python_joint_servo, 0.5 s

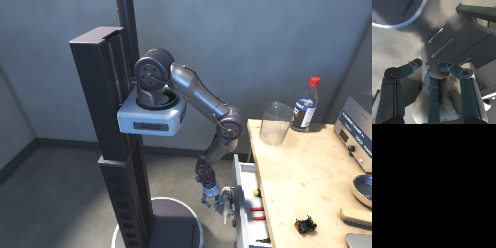R joints 4 118 89 -44 -21, 292 -17 -26, 28 -2 -96, 92 29 26, 28, tips 0 -31 123, 14 8 120, -14 8 120. Torso joints 761. Camera 221 -619 822, -9 81 -58, 99 11 0
arm.servo_j([0.077, 2.066, 1.554, -0.763, -0.368])
arm.gripper.move(0.028)
arm.move_thumb(0.000, -0.031, 0.123)
arm.move_index(0.014, 0.008, 0.120)
arm.move_middle(-0.014, 0.008, 0.120)
torso.move(0.761)

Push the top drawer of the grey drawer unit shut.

arm.servo_j([0.131, 2.033, 1.677, -0.826, -0.476])
arm.gripper.move(0.044)
arm.move_thumb(0.000, -0.029, 0.123)
arm.move_index(0.025, 0.014, 0.123)
arm.move_middle(-0.026, 0.015, 0.124)
